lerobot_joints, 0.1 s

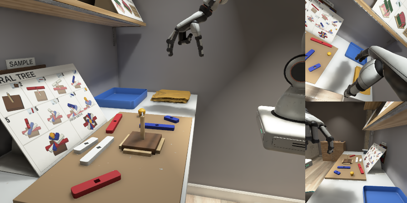R joints 22 -13 115 5 52 -46, 531 -117 307, 0 0 -100, 100 0 0, 129, tips 21 -10 177, 33 138 178, 9 142 178, -14 57 95, -30 56 85. Torso joints 522. Base. Camera 310 901 354, 35 -90 -28, -93 -36 0
{"j1.pos": 22.3, "j2.pos": -13.4, "j3.pos": 115.5, "j4.pos": 5.3, "j5.pos": 52.2, "j6.pos": -45.9, "grip.pos": 95, "thumb_x.pos": 21.3, "thumb_y.pos": -9.9, "thumb_z.pos": 176.7, "index_x.pos": 33.5, "index_y.pos": 138.3, "index_z.pos": 178.5, "middle_x.pos": 8.7, "middle_y.pos": 142.3, "middle_z.pos": 177.9, "ring_x.pos": -13.8, "ring_y.pos": 57.3, "ring_z.pos": 94.6, "little_x.pos": -30.1, "little_y.pos": 55.5, "little_z.pos": 85.1, "t1.pos": 522.0, "forward.pos": 0.0, "left.pos": 0.0, "turn_left.pos": 0.0}

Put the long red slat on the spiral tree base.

{"j1.pos": 16.4, "j2.pos": -10.4, "j3.pos": 116.6, "j4.pos": 5.0, "j5.pos": 46.1, "j6.pos": -39.9, "grip.pos": 79, "thumb_x.pos": 21.3, "thumb_y.pos": 2.1, "thumb_z.pos": 176.7, "index_x.pos": 33.5, "index_y.pos": 128.3, "index_z.pos": 178.5, "middle_x.pos": 8.7, "middle_y.pos": 130.3, "middle_z.pos": 177.9, "ring_x.pos": -13.8, "ring_y.pos": 57.4, "ring_z.pos": 94.2, "little_x.pos": -30.0, "little_y.pos": 55.9, "little_z.pos": 85.1, "t1.pos": 522.0, "forward.pos": -0.1, "left.pos": -0.1, "turn_left.pos": 0.0}
